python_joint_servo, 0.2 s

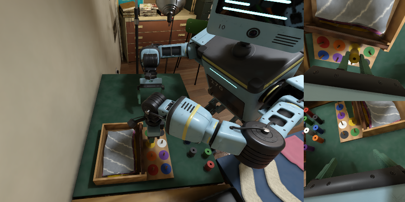R joints 96 49 -56 120 83 -75 -4, 491 -128 101, 20 53 -83, 93 -36 0, 110. L joints 129 15 -98 78 97 -85 40, 577 50 72, 0 0 -100, -37 -93 0, 29. Torso joints 317. Base. Camera 760 344 643, -36 -61 -70, -89 45 6
right.servo_j([1.668, 0.857, -0.979, 2.101, 1.455, -1.313, -0.075])
right.gripper.move(0.110)
left.servo_j([2.258, 0.255, -1.712, 1.353, 1.699, -1.484, 0.705])
left.gripper.move(0.029)
torso.move(0.317)
base.move(0.000, 0.000, 0.000)

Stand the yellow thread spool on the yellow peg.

left.servo_j([2.255, 0.252, -1.713, 1.351, 1.697, -1.481, 0.706])
left.gripper.move(0.000)
